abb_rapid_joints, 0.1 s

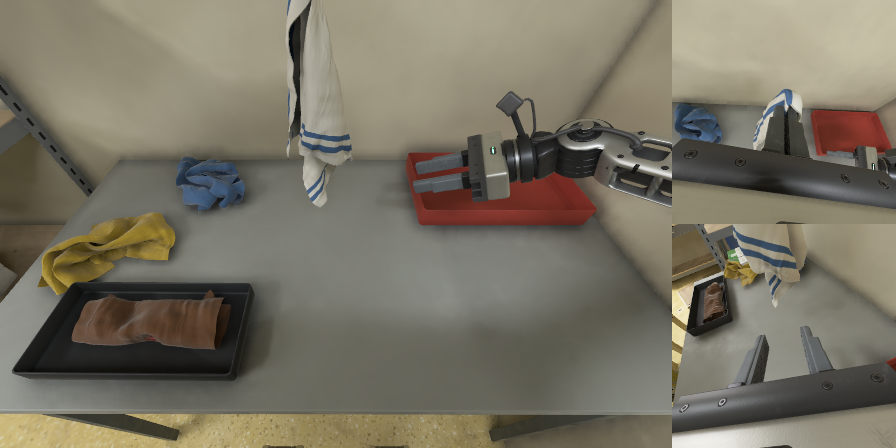R joints 73 61 -87 95 -35 40 -77, 498 -147 175, 24 87 -42, 96 -27 0, 40. L joints 100 26 -66 108 54 -92 -117, 522 46 431, 82 -15 -55, -18 -98 0, 2. Torso joints 416. Base. Head 0 49. Camera 118 0 486, 66 0 -75, 0 -100 0
T_ROB_R: MoveAbsJ [72.9,61.0,-87.0,95.0,-35.2,40.1,-77.2], vmax, fine, tool0;
T_ROB_R: g_MoveTo 40.2;
T_ROB_L: MoveAbsJ [100.1,26.4,-66.3,107.8,53.9,-92.3,-116.8], vmax, fine, tool0;
T_ROB_L: g_MoveTo 2.5;
Set_torso [415.7];
Set_base [0.0,0.0,0.0];
Set_head [-0.1,48.7];

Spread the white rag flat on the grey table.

T_ROB_L: g_MoveTo 0.0;
Set_head [-0.1,48.9];
